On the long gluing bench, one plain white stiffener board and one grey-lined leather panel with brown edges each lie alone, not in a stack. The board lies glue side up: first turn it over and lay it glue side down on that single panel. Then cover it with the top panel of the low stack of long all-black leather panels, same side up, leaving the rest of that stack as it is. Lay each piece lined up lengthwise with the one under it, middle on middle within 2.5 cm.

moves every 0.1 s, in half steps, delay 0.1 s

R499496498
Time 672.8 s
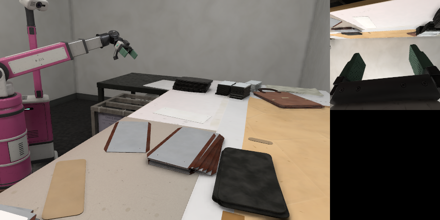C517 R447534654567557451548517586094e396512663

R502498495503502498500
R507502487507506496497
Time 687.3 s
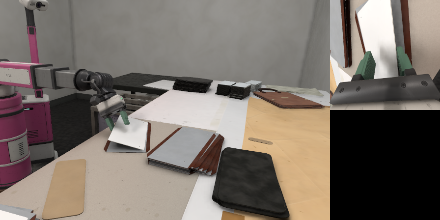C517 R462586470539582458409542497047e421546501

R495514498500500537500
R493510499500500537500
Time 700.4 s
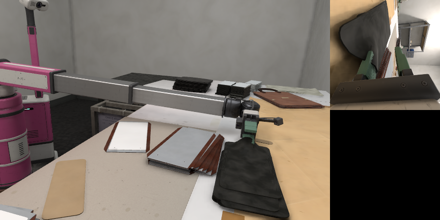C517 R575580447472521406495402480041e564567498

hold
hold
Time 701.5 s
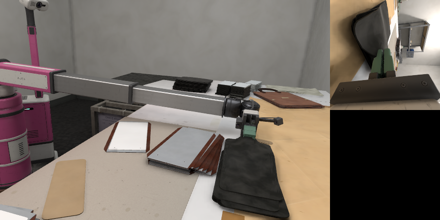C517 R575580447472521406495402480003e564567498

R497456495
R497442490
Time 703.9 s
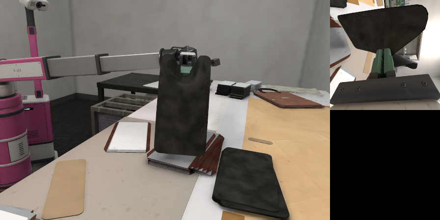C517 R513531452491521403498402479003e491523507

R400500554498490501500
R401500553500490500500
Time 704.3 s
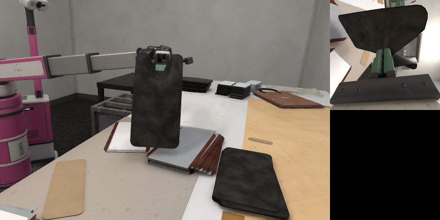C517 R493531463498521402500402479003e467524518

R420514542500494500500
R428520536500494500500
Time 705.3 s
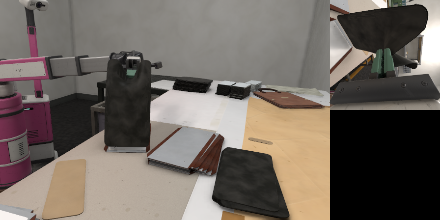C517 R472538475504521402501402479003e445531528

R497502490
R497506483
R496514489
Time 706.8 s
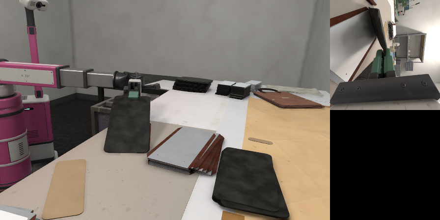C517 R470568501504520402501402480003e443558552

R498544517
R499532510
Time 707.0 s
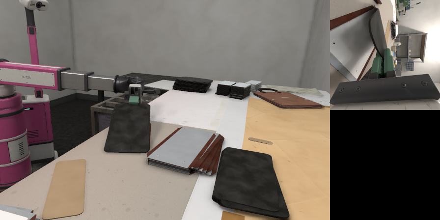C517 R470574503504521402501402480003e443562554

R498522505
R499512503
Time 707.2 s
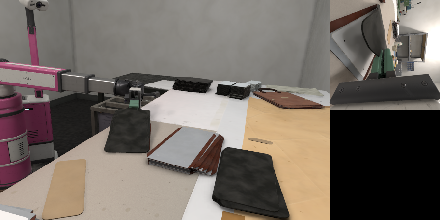C517 R470577504504521402501402479003e443565554

R498502501
hold
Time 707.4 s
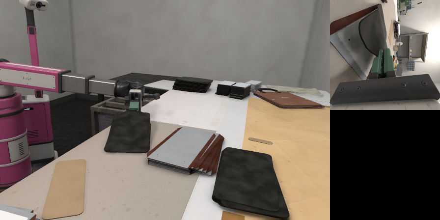C517 R470578505504521402501402479003e443565555

hold
R499498498500498500510
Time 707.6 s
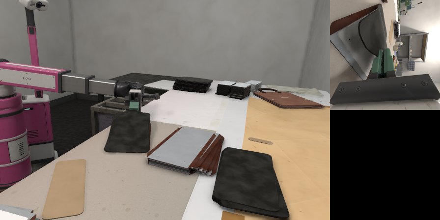C517 R470578505504521402501402479003e443565555

R499498498500498500508
R499498498500500500500
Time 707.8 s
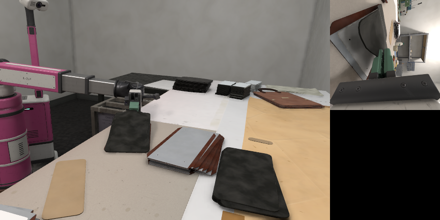C517 R470578505505521402501402479013e443565555

hold
R499498498500500500526
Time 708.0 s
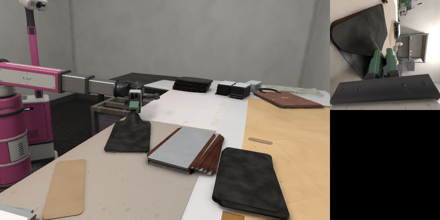C517 R470578505504521402501402479011e443565555

hold
hold
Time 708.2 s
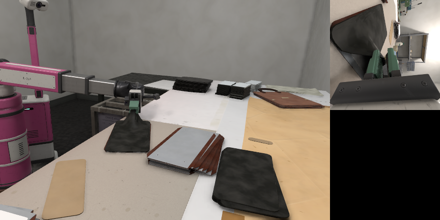C517 R470578505504521402501402479037e443565555

hold
R499498498500500500529
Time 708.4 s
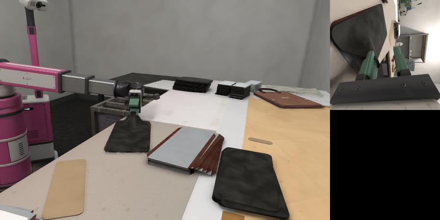C517 R470578505504521402501402479037e443565555

hold
hold
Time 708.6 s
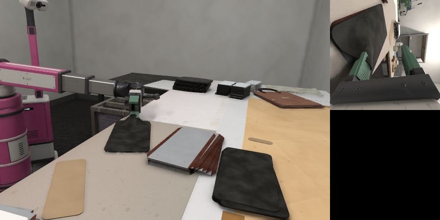C517 R470578505504521402501402479066e443565555

hold
R497496499500500500523
hold
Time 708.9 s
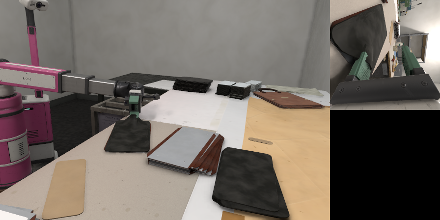C517 R470578505504521402501402479080e443565555

R500498500502500499505
R501500502509500500500
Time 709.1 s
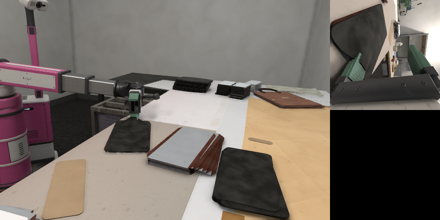C517 R470578505504521402501402479094e443565555

R500500504516498500500
R498502505526496501500
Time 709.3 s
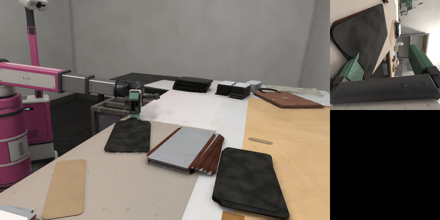C517 R470578505504524403501403476094e443563555

R498502508532494500500
R499498507536494498500
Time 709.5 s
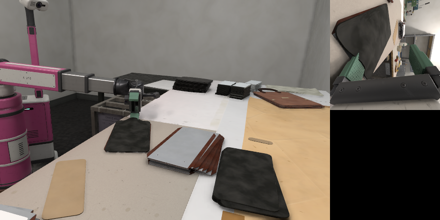C517 R470579506506534406502406466094e442559554

R499494507537494496500
R499488507536492494500
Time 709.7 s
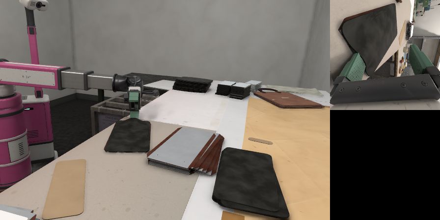C517 R470579507508546411503411454094e441554552

R498484505535492492500
R501478502536492491500
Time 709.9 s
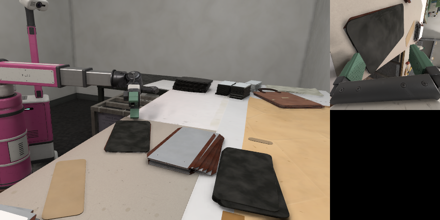C517 R470578508512556418502417444094e439549550

R502472499536494491500
R503460496535494489500
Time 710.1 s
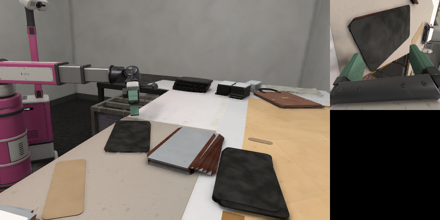C517 R470576508516566427501426433094e437542546

R503452494534492490500
R504446491534492490500
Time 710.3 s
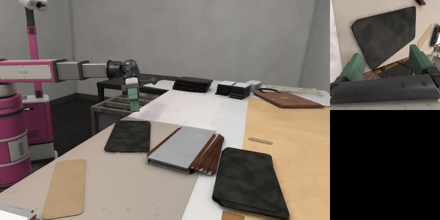C517 R471570508521576438500437423094e436535542

R505450493532492491500
R503462494524494494500
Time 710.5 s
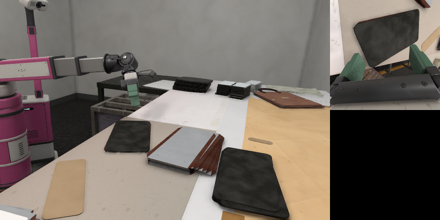C517 R471566507524581446501444417094e435528537

R502474495516498496500
R501484497
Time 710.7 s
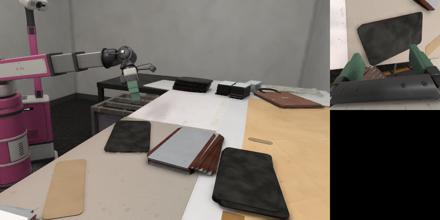C517 R472563507526584453501451413094e435525535

R499492498502500499500
hold
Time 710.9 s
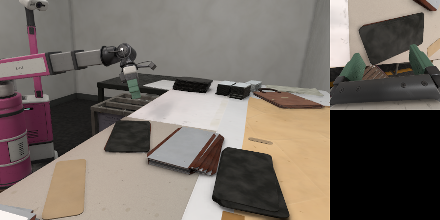C517 R472562507527585454501452412094e435524534

hold
hold
hold
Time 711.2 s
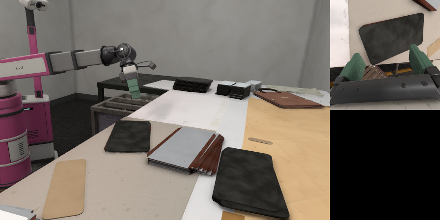C517 R472562507527585454501452412094e434524534

R498498497
R498500497
hold
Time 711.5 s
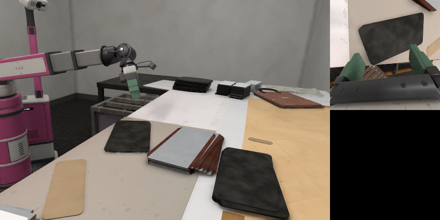C517 R472562506527585454501452412094e434524534

hold
hold
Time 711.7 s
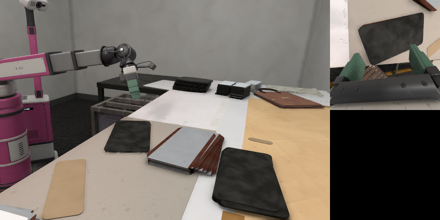C517 R472562506527585454501452412094e434524534

hold
hold
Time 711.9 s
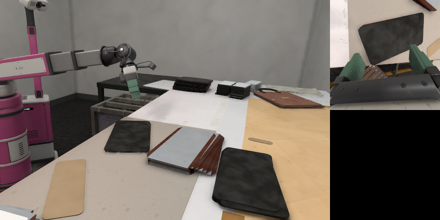C517 R472562506527585454501452412094e434524534

hold
hold
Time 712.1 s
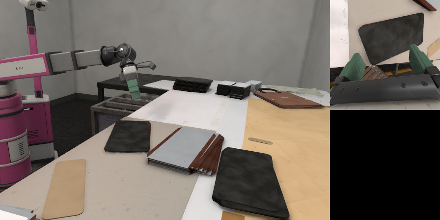C517 R472562506527585454501452412094e434524534

hold
hold
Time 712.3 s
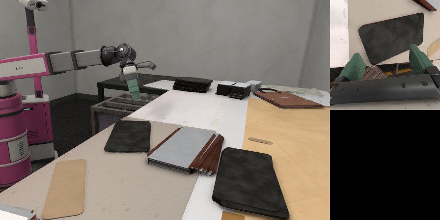C517 R472562506527585454501452412094e434524534

done
